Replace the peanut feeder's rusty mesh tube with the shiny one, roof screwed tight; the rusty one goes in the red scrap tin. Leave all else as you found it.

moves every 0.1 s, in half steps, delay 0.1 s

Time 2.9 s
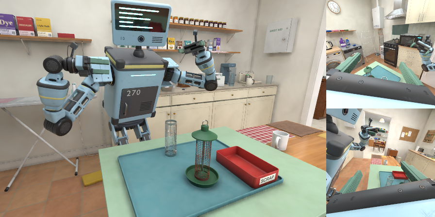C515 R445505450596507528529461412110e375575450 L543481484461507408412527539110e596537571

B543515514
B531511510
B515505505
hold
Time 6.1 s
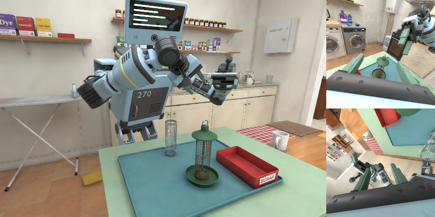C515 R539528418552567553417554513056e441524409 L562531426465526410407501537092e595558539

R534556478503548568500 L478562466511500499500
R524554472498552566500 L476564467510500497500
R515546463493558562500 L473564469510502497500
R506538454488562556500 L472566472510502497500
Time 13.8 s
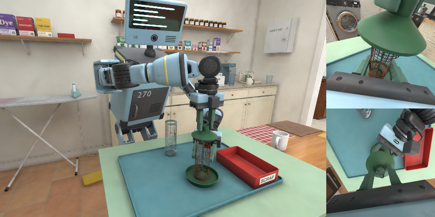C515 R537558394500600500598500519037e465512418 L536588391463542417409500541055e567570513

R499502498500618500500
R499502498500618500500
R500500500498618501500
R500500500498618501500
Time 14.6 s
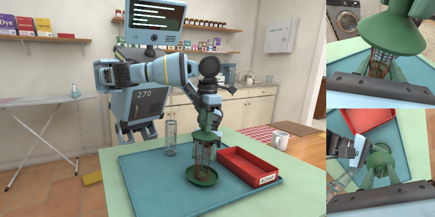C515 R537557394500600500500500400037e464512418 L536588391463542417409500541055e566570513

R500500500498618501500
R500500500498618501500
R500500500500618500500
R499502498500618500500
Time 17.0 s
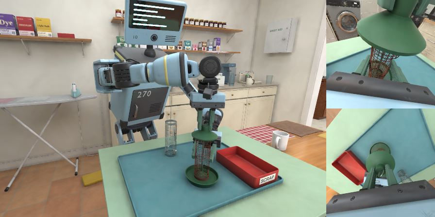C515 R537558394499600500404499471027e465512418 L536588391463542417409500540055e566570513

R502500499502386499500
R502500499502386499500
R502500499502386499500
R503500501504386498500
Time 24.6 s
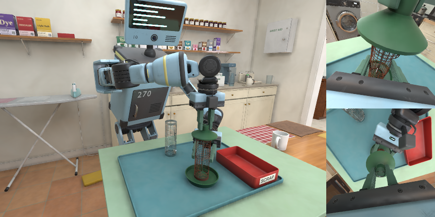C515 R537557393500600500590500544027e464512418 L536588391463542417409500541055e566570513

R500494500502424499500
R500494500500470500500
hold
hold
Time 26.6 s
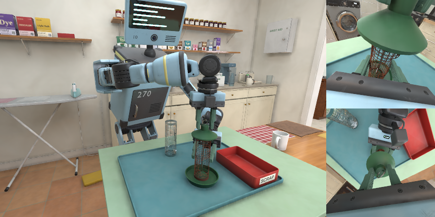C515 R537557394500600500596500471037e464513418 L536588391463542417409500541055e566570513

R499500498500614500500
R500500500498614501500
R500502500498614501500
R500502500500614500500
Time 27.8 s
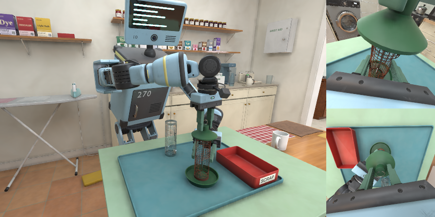C515 R537557394500600500408500462037e464513417 L536588391463542417409500541055e566570513

R500502500500614500500
R502502499498614501500
R502500499498614501500
R500500500500614500500
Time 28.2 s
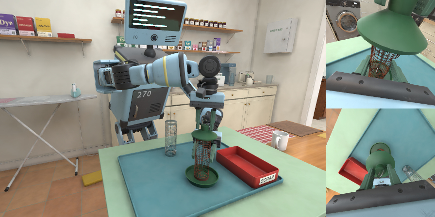C515 R537557394500600499416500554037e464513418 L536588391463542417409500541055e566570513

R499500498500614500500
R499500498500610500500
R500500500500576500500
hold
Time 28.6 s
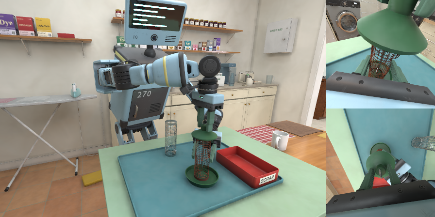C515 R537557393500600500471500596037e464513417 L536588391463542417409500541055e566570513

R500502500500506500500
hold
hold
R502500499500452500463
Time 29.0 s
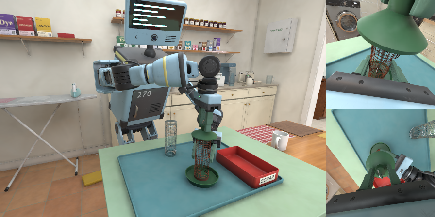C515 R537557394500600500478500597037e464514417 L536588391463542417409500541055e566570513

R502500499500404500500
R500500500500386500500
R500500500500386500500
R500500500503386501500
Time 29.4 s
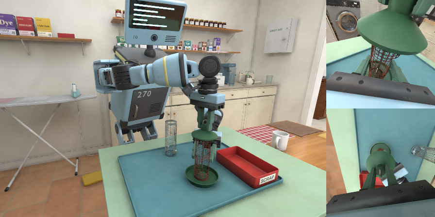C515 R537557394500600500416500554027e464513417 L536588391463542417409500541055e566570513

R502500499503386501500
R502500499500386500500
R500500500500386500500
R501500497502386499500
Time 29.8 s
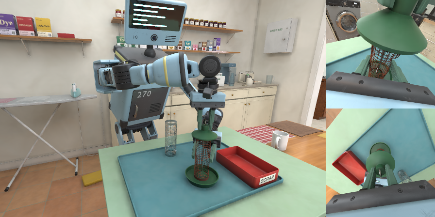C515 R537557394500600500402500482027e464513418 L536588391463542417409500540055e566570513

R502500499502386499500
R502500499502386499500
R502500499502386499500
R502500499502386499500
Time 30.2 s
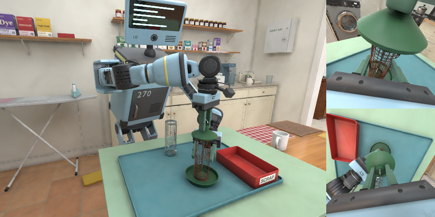C515 R537557393500600500449500414027e465513418 L536588391463542417409500540055e566570513

R502500499502386499500
R502500499502386499500
R502500499504386498500
R503500501504386498500
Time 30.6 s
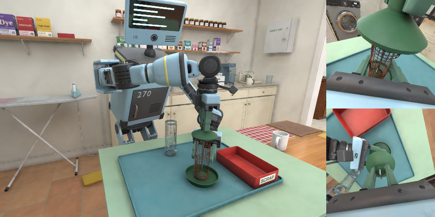C515 R537557393500600499532499405027e464513418 L536588391463542417409500540055e566570513

R503498501502388499500
R501498502502386499500
R500498500502386499500
R500496500503386501500
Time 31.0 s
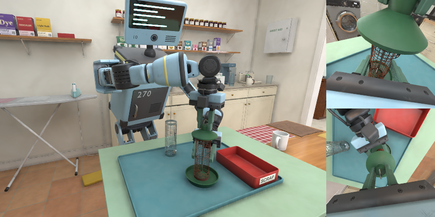C515 R537557393500600499596499471027e464513417 L536588391463542417409500540055e566570513

R501496502503386501500
R501496502500386500500
R500494500500386500500
R500494500502390499500
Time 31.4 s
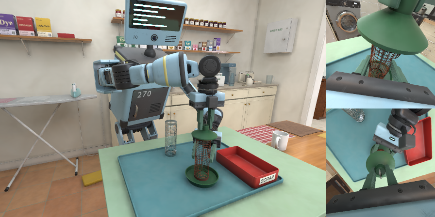C515 R537557393500600500584500553027e464513417 L536588391463542417409500541055e566570513

R500494500502424499500
R500494500500470500500
R500494500500494500500
hold
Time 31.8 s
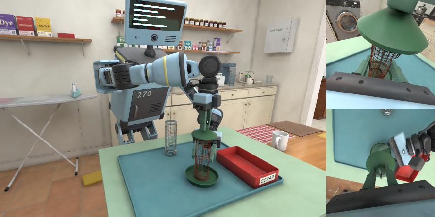C515 R537557393500600500562500578027e464513417 L536588391463542417409500541055e566570513

hold
R500500500
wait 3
R500500500500508500510
R500498500500548500500
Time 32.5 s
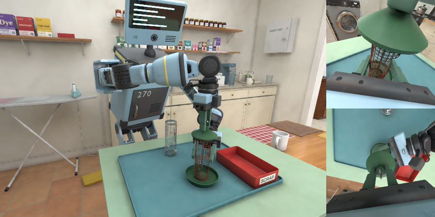C515 R537557393500600500562500578027e464513417 L536588391463542417409500541055e566570513

R500496500500590500500
R500500500500610500500
R500502500500614500500
R500504500501614502500
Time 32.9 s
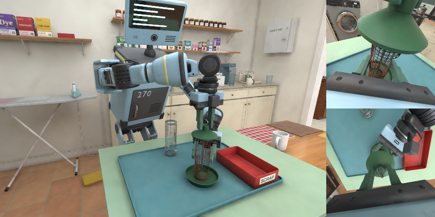C515 R537557393501600500599499513037e464513417 L536588391463542417409500541055e566570513

R500504500499614503500
R500502500498614501500
R499500498498614501500
R499500498500614500500
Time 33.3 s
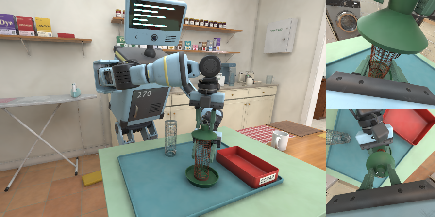C515 R537557393500600500582500442037e464513418 L536588391463542417409500541055e566570513

R502502499500614500500
R502502499500614500500
R500500500498614501500
R500500500498614501500
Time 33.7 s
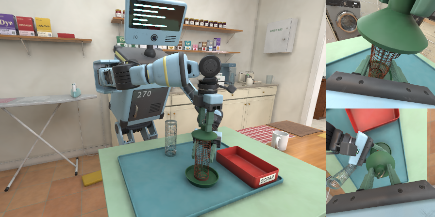C515 R537557393500600500510500400037e465513418 L536588391463542417409500541055e566570513

R500500500498614501500
R500500500500612500500
R500500500500612500500
R499500498498614501500
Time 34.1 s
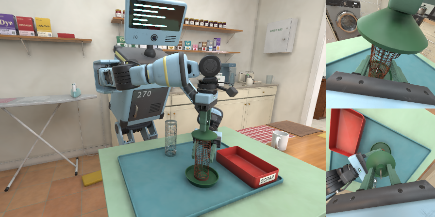C515 R537557394500600500424500435037e464514418 L536588391463542417409500541055e566570513

R500500500498614501500
R502500499498614501500
R501500497500614500500
R500500500500614500500
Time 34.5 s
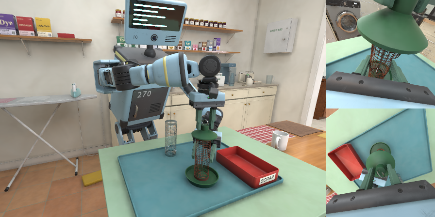C515 R537557393500600500400500504037e465514418 L536588391463542417409500541055e566570513

R500500500500614500500
R500500500498614501500
R500500500498614501500
R500500500500610500500
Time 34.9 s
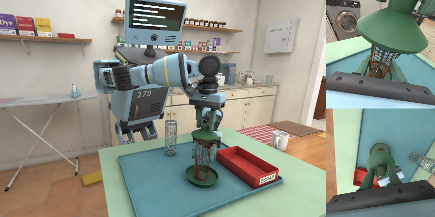C515 R537557394500600499446500584037e464514418 L536588391463542417409500541055e566570513

R500500500500576500500
hold
R502502499500506500500
hold
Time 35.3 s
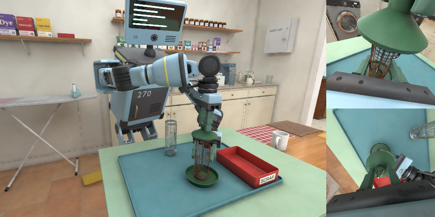C515 R537557394500600500477500597037e465514418 L536588391463542417409500541055e566570513

R500500500500496500463
R500500500500460500500
R499500498502416499500
R500500500502392499500
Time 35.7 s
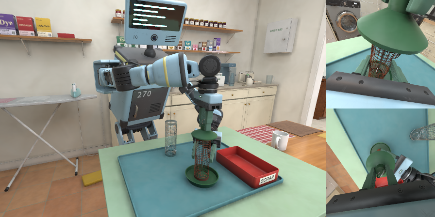C515 R537557393500600500458500591027e465514418 L536588391463542417409500541055e566570513

R499500498500388500500
R499500498500386500500
R501500497500386500500
R501500497500386500500
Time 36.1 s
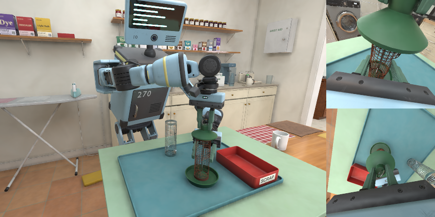C515 R537557394500600500402500518027e464514417 L536588391463542417409500540055e566570513

R501500497500386500500
R501500497502386499500
R502500499502388499500
R502500499500388500500
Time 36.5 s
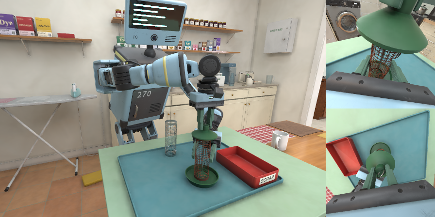C515 R537557393500600500415500447027e465514418 L536588391463542417409500540055e566570513

R502500499500386500500
R502500499502386499500
R502500499502386499500
R502500499502386499500
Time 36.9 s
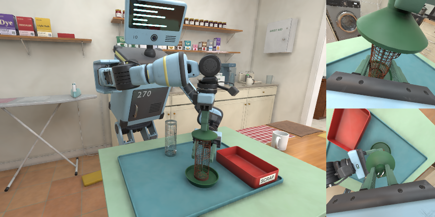C515 R536557393500600500484500401027e464513418 L536588391463542417409500540055e566570513

R502500499502386499500
R503500501502386499500
R503500501502386499500
R503498501503386501500
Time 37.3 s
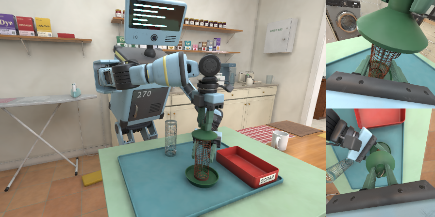C515 R537557393500600499564499423027e464513417 L536588391463542417409500540055e566570513

R503498501503386501500
R501498502503386501500
R500498500503386501500
R500496500503386501500
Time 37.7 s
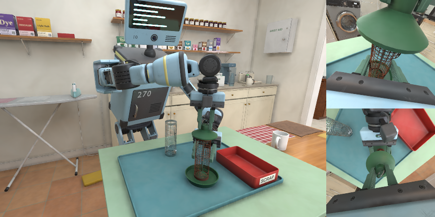C515 R537557393500600499600500498027e465513418 L536588391463542417409500541055e566570513

R500498500502386499500
R500498500502386499500
R500500500502416499500
R500500500500462500500
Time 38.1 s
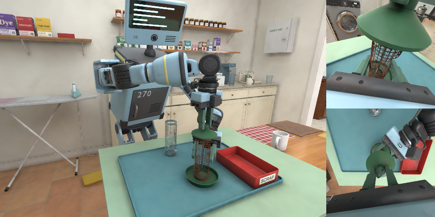C515 R537556393500600500569500573027e465513418 L536588391463542417409500541055e566570513

hold
hold
R500488500
R500476500
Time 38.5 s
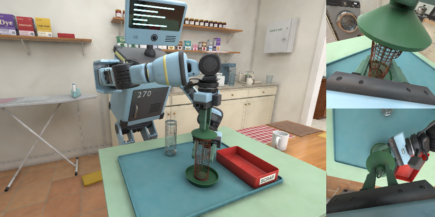C515 R537555393500600500562500578027e464512418 L536588391463542417409500541055e566570513

R502464499
R499460498
R486456489
R466458477
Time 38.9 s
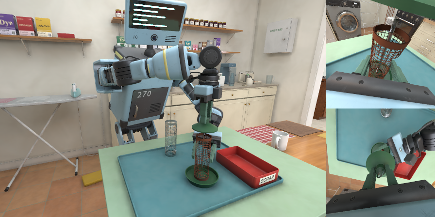C515 R536548393500600500562500578027e465508418 L536588391463542417409500541055e566570513

R442474462
R426496452 L501504502
R416506446 L501488502
R416506446 L501466502
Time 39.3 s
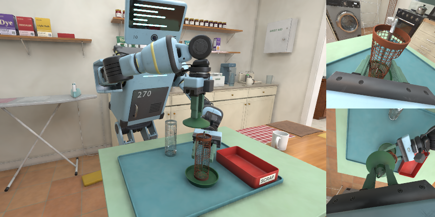C515 R523544384500600500562500578027e452507412 L536588391463542417409500540055e567570513

R421504451 L500430500
R428506456 L501410502
R444506466 L501400502
R463504476 L501398502
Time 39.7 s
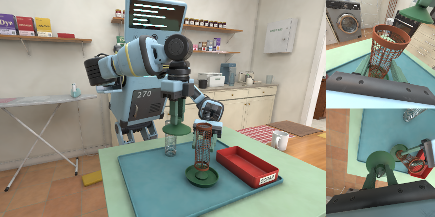C515 R506545374500600500562500578027e440509409 L536573391464542417409500540055e570564510

R483500489 L500396500
R494500496 L500396500
L500398500
L501408502
